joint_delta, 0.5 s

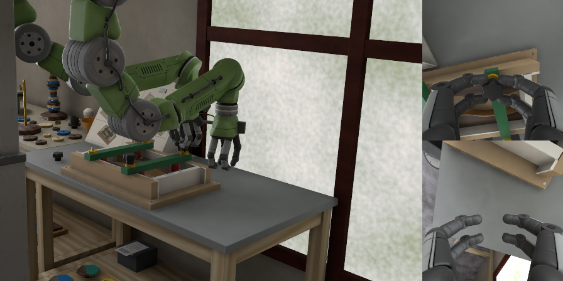R joints 4 -5 31 87 121 146 94, 468 -225 894, 0 0 -100, 92 40 0, 32, tips 18 -24 130, 18 24 130, -18 24 130, -18 -24 130. L joints -22 17 28 56 135 126 -126, 549 14 888, 1 0 -100, -22 -97 0, 14, tips 18 15 128, 18 -15 129, -18 -15 128, -18 16 128. Torso joints 784. Base. Camera -623 -1185 1333, 71 66 -24, 69 -73 4

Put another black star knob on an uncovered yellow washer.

R500499500501500500500501t500500500i500501500m500500500r500500500 L499496511490502496397486t500496498i500508496m500509495r500489494 B500500500
